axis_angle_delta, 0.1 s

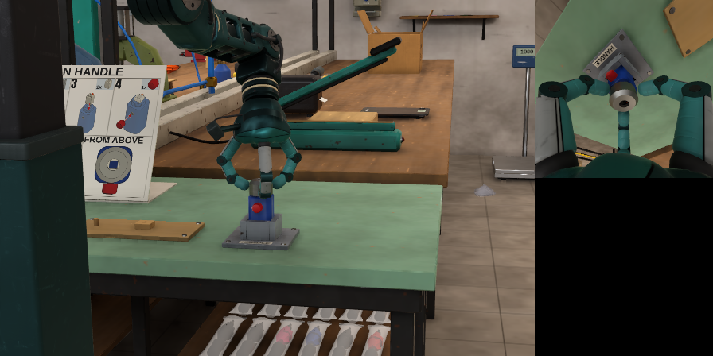R 508 -134 82, 9 4 -99, 92 38 10, 45, tips 0 -31 136, 27 15 136, -27 15 136. Base. Camera -844 -527 393, 94 27 -20, 27 -96 -2

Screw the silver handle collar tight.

position: 0.0 0.1 0.0; rotation: -0.02 0.00 1.00 27.0; gripper: 4.5; index: 0.0 -0.1 0.0; middle: 0.1 0.0 0.0
base: 0.0 0.0 0.0
